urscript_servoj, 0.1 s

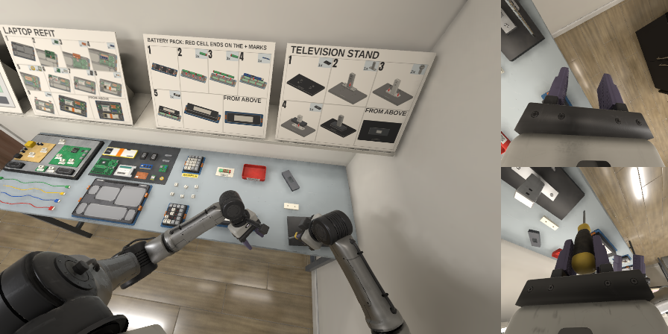R joints 43 14 -64 91 49 -87 -31, 475 21 229, 2 23 -97, -100 -6 -3, 29. L joints -1 21 -15 111 54 -91 111, 359 155 182, -5 -57 -82, -100 9 0, 50. Torso joints 574. Base. Head 40 56. Camera 215 46 912, 43 36 -83, 64 -77 0
servoj([0.7488, 0.2388, -1.1149, 1.5832, 0.8603, -1.5155, -0.5464]) # right
rq_move(177) # right
servoj([-0.0215, 0.3681, -0.2631, 1.9318, 0.9430, -1.5964, 1.9300]) # left
rq_move(121) # left
set_torso([0.574])
set_base([0.000, 0.000, 0.0000])
set_head([0.6973, 0.9760])

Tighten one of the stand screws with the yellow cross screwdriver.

servoj([0.8553, 0.2117, -1.2080, 1.4844, 0.9265, -1.4911, -0.9514]) # right
rq_move(254) # right
servoj([-0.0211, 0.3678, -0.2629, 1.9312, 0.9440, -1.5966, 1.9298]) # left
set_base([0.000, 0.000, 0.0002])
set_head([0.6962, 0.9759])
